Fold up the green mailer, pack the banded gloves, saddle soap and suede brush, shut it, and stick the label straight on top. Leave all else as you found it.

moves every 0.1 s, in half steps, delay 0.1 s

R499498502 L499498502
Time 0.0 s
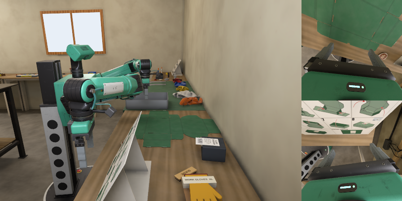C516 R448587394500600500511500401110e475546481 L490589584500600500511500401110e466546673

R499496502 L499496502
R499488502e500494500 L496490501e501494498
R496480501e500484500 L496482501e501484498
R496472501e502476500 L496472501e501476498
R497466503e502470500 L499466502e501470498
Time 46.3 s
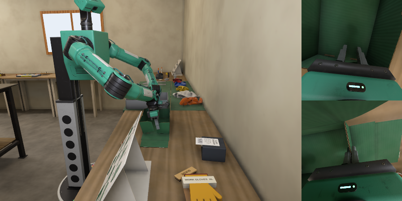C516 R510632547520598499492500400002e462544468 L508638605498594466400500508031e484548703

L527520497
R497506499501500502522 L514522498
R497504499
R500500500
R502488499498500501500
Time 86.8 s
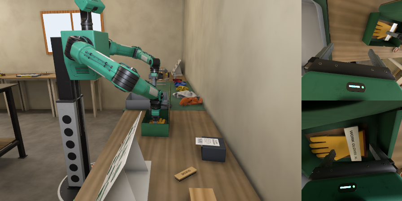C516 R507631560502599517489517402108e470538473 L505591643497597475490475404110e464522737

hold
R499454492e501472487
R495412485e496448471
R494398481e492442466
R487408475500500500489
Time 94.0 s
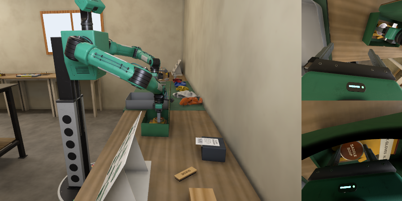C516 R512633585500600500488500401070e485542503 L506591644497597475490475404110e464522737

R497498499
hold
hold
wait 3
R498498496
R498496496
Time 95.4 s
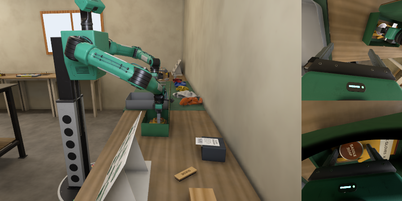C516 R512633585500600500488500401089e485542503 L506591643497597475490475404110e464522737

R491398489500498500500e510444472
R481414476500496500471e501452462
R465442443500490500500e484464437
R450472410500486500500e465474413
R456490388500484500500e451478401
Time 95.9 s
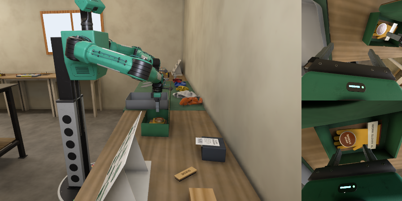C516 R509611579500600500492500400060e485530492 L506591644497597475490475404110e464522737

R474496380501482502500e443478403
R491500378499482503500e440476411
R502502377498484501500e436478417
R510504378500484500500e436480427
R517506377500482500500e437480436
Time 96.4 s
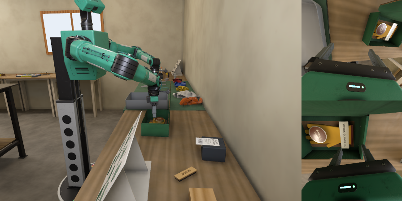C516 R503610547500600500508500400060e469523466 L505591643497597475490475404110e464522737

R522506379500482500500e442482447
R523506381498484501500e449482457
R527506381498484501500e454486465
R530506383500482500500e459488470
R531508384500482500500
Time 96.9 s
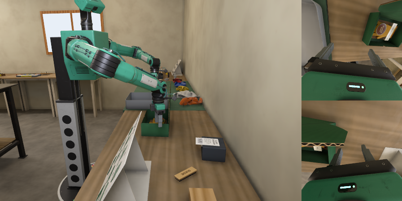C516 R510612514500600500525500403060e452518451 L505591643497597475490475404110e464522737

R533508385499484498500
R535508385497484499500
R535508385498482501500
R538508386500482500500e500502500
R540508387499482498500e509502505
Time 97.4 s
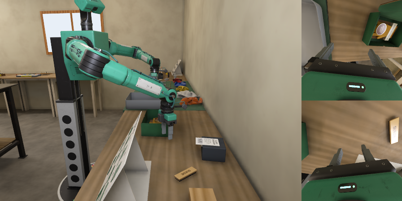C516 R520615482499600500540500408060e444517446 L505591643497597475490475404110e464522737

R541508389499482498500
R539510389498484501500
R541510389498484501500
R538508396499484498500
R523504438499490498500
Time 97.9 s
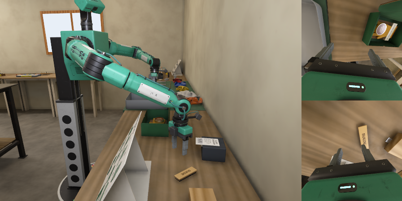C516 R532618450499600500554501416060e448521449 L505591643497597475490475404110e464522737

R507500482
hold
hold
hold
hold
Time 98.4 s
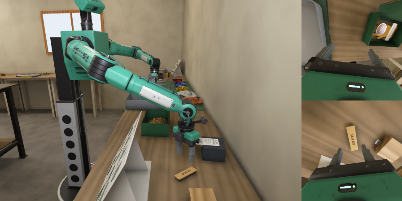C516 R535619442500600500558500418060e451523451 L505591643497597475490475404110e464522737

R499498503
R498498505
hold
hold
hold
R502534499e519516520
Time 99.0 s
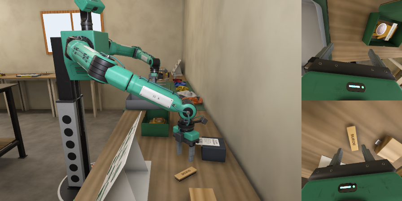C516 R535619442500600500558500418060e451523451 L505591643497597475490475404110e464522737

R503570497
R506586498
R506580498
R502560499
R498534501
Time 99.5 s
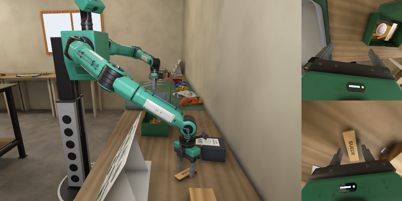C516 R537638441500600500558501418060e457534459 L506591643497597475490475404110e464522737

R496512502
hold
hold
R498498501500498500460
R498498501500498500460
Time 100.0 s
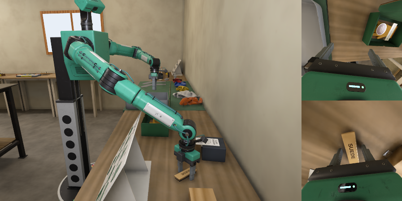C516 R537641441500600500558500418059e459538462 L505591643497597475490475404110e464522737

R498498501500500500460
R496498502498500501467
hold
R496494502500500500500
R496484502
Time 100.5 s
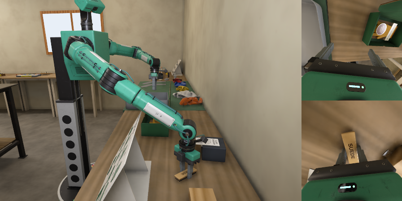C516 R537641441500600500558500419033e459538462 L505591643497597475490475404110e464522737

R498452501
R498420501e487446469
R498404501
R497410503
R499444503
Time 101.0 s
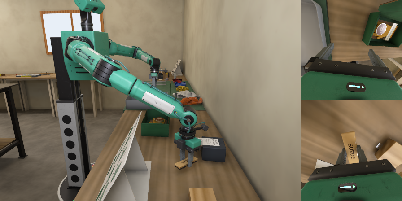C516 R537622441500600500558500419033e453525453 L505591643497597475490475404110e464522737

hold
hold
hold
R467470534500508500500
R437440566499516498500
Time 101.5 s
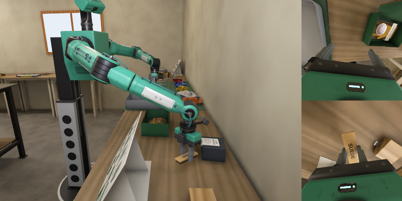C516 R536620442499600500558500418033e453524452 L506591643497597475490475404110e464522737

R427428579499518498500e430448454
R429434583503518501500e447458468
R433438588503518501500
R436442589501518502500
R437444592501518502500
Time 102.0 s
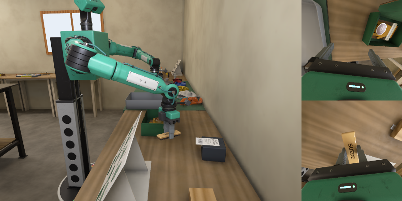C516 R518602464501600500543499410033e435512441 L505591643497597475490475404110e464522737

R439448596501518502500
R441452602500518500500
R448458607502518499500e508488503
R456468610503518501500
R462476614501516502500
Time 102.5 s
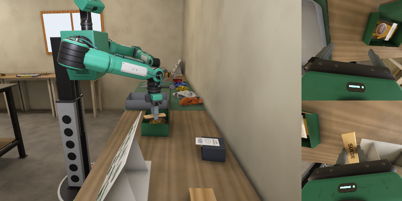C516 R502589494500600500525500403033e430508439 L505591643497597475490475404110e464522737

R471486619500516500500
R480496620500518500500e574502531
R491510620502518499500
R503522618502518499500
R514534614501518502500
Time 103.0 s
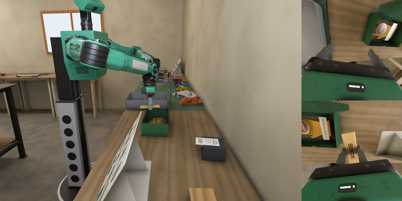C516 R497589523500600499511499401033e445509446 L505591643497597475490475404110e464522737

R523544608500518500500e598530575
R531554602502518499500
R536560593502516499500
R537566580502516499500
R534574564501514497500
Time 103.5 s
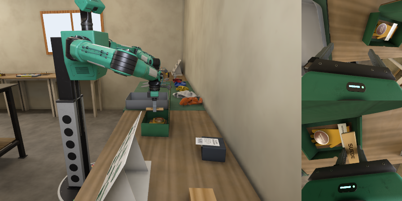C516 R505604551499600500494500400033e470519466 L506591643497597475490475404110e464522737

R522578536501508497500e529542553
R509580511e512540532
R502580499e501546522
R498580496e498546520
R498558496
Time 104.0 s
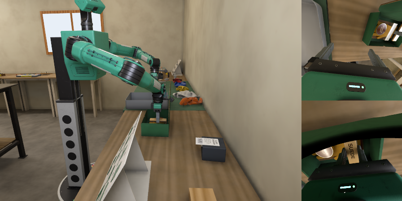C516 R510626559499600500489500401033e477532479 L505591643497597475490475404110e464522737

R497534497
R497514499
R497504499500500500519
hold
hold
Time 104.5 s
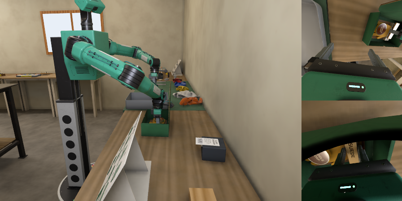C516 R510633558500600500489500401049e476537481 L505591643497597475490475404110e464522737

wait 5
R498498496
hold
hold
hold
R497450499 L507462475489492505500
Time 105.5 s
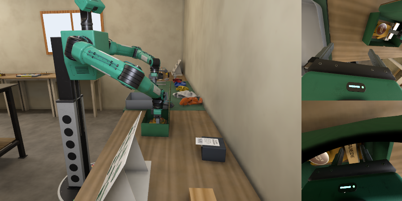C516 R510633558500600500489500401052e476537481 L505591643497597475490475404110e464522737

R496402500e503448477 L516426452480484509500
R491384493506504499500e493442464 L521414443475480508500
R483386486513508501540e474448446 L522418440475480508500
R478388470529516501540e443454418 L527418436476480510500
R477390458541522500540 L531422435476480510500
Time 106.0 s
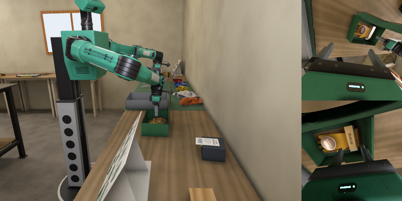C516 R507604555500599511482511402077e469523466 L512570629495589454509455411110e469519734

R490390448548526501533 L535432430474480509500
R509390446550528500500 L542444430475480508500
R533392446550528500500 L554470429475480508500
R552398449550528500500 L560498433475482508500e537524456
R566412456550528500500 L552528443479484507500
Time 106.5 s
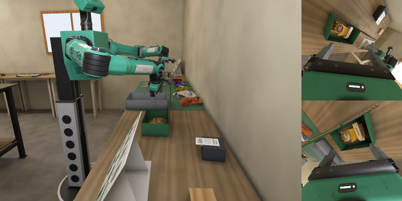C516 R510578542508586550462548421110e446517447 L524558611498577436527439426110e476521727

R570430465546526500500e467502484 L535548454485488505500
R550470494530516500500e501508502 L516550462492494501500
R525512522 L503542466
R511538541 L497538467
R508540544 L497534467
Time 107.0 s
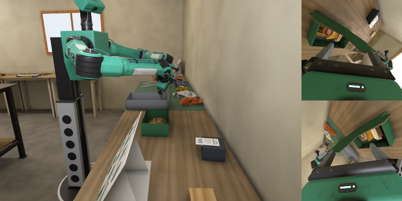C516 R524569540516570570451567444110e440518444 L531569599500570428534433435110e482529718

R500536530 L495534478
R500530515 L497526488
hold
hold
L491496504500500500500
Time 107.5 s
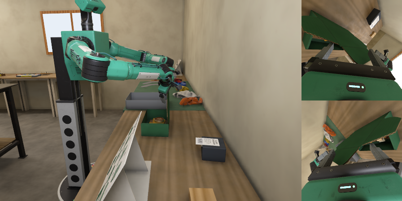C516 R525574544516570570451567444110e444521447 L531574595500570429535433434110e484532714

hold
R496498502 L499498503
R497498503
hold
hold
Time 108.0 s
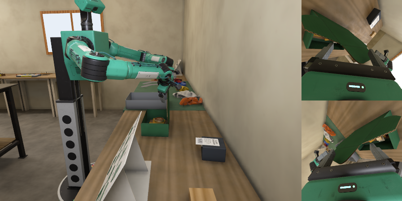C516 R524574545516570570451567444110e444521447 L531573595500570429535433434110e484532714

hold
R495496509495472483500 L495498498501526482500
R491496515488446466500 L489496496505552465500
R482498510485446465500 L478500501506554463500e510496487
R470504502481452471500 L468502507510548467500
R462508499473458472500 L464508513521542467500
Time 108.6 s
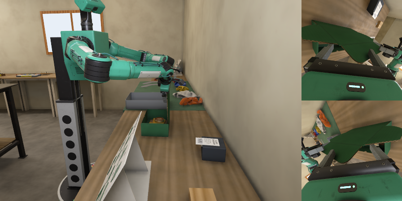C516 R523574546509572568483569429110e447522448 L529573595494573432501432427110e485532712

R462514499465462474500e515478504 L467512514526536465500
R466520497461472475500 L469520513531528467500
R466528497461480480500 L471528513534518472500
R468532496460488483500 L472532510535512474500
R473534498458492483500 L474532509536508473500
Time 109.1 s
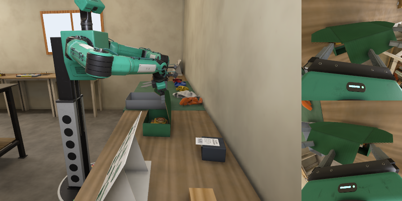C516 R513578546509588546520544412110e449518449 L520578598499588453461457419110e488525710

R484532498461498486500 L481530506534502477500
R492526497467504490500 L491524504528496484500
R497516499478506494500 L497516503522494490500
R500504500490504498500 L501504502
R503488503518498507500 L503486497483502512500
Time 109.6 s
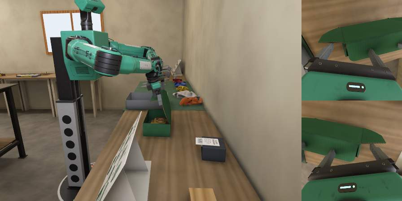C516 R509585545519597517524512404110e456517454 L516585599515597480455488411110e494522701

R510468502543496514500 L509468496460502524500e470514552
R515460489544508516500 L517460510459492526500e467508555
R518462475534520518500 L523460523470482526500e471508545
R519464468528524520500 L525464528476478526500
R521466463527526523500 L531468530480472528500
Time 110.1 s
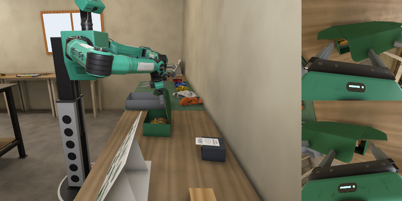C516 R513578543510590543516541410110e447517448 L520578601500590456465459416110e488523711

R533476446520542531500e485492491 L545478544488458533500
R546488434511558535500e497488497 L559490555498444536500
R551504446503564518500 L560504544500436520500
R547518462499568498500 L554518529499430498500
R543524473497570488500 L547524519501430487500
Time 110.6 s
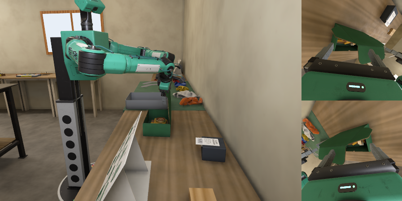C516 R524574529511585552466552422110e442515445 L534574612499585447515447416110e483524719

R542522475497572484500 L547524517500430485500
R544524475497570484500 L548524514498430486500e502508495
R546528476498566486500 L549528514499434487500
R542542491499542492500 L544542501501458491500
R535552506e536524522 L533554490
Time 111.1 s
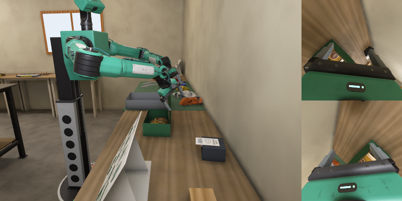C516 R536582521549582530431557456110e440518444 L547581617541582460557443441110e481526720

R520536507499502498500e527512517 L518536490
hold
R494496502
hold
hold
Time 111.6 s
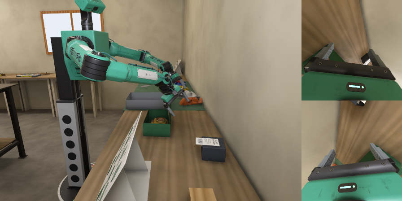C516 R541589521552581526429558460110e444520446 L552589615545581463560442445110e483530715

hold
R501500502
R501500502
hold
R499498503
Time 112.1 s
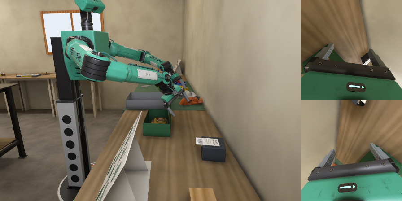C516 R541590522552581527429558460110e445521447 L552589615545582463560442445110e483531715

hold
L498500501
R493498505499500498500 L494498496499500498500
R484494522498500490500 L482496479498502490500
R472492532498506481500 L470492471497498482500
R461490517499518477500 L461492491495484478500
